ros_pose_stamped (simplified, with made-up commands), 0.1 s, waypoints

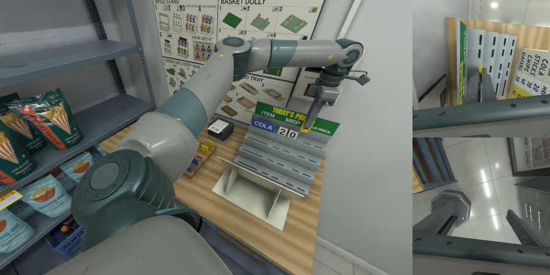R 457 -392 350, 0 0 -100, 0 -100 0, 128. L 733 295 256, 0 0 -100, -79 -61 0, 5. Base. Head 57 41. Camera 101 70 639, 41 64 -65, 84 -54 0
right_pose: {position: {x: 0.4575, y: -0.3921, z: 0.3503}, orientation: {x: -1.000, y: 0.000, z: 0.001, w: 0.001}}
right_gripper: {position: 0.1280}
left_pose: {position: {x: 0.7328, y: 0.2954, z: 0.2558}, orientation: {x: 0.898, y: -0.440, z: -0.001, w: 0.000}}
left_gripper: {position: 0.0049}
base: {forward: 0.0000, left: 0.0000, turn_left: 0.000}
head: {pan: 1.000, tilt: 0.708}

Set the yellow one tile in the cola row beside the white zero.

right_pose: {position: {x: 0.4572, y: -0.3911, z: 0.3510}, orientation: {x: -1.000, y: 0.000, z: 0.001, w: 0.001}}
left_pose: {position: {x: 0.7465, y: 0.2783, z: 0.2487}, orientation: {x: 0.852, y: -0.523, z: 0.003, w: 0.001}}
left_gripper: {position: 0.0000}
base: {forward: 0.0004, left: -0.0004, turn_left: -0.001}
head: {pan: 0.996, tilt: 0.708}
